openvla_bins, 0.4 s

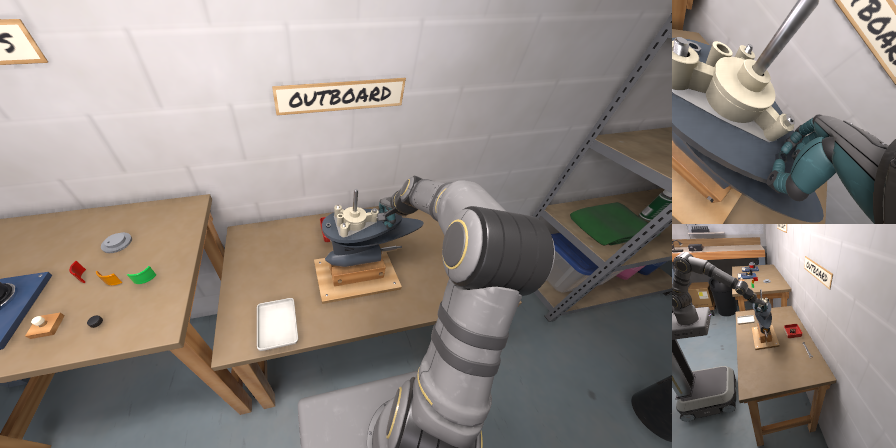R 145 -4 798, 0 72 70, -23 -68 70, 4, tips 15 26 90, 15 49 91, 6 37 59. Base. Head -12 44. Camera 816, 0 -72 -69

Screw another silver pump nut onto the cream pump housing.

128 126 125 128 128 128 0 128 129 128 128 127 128 128 128 125 128 128 128 128 128
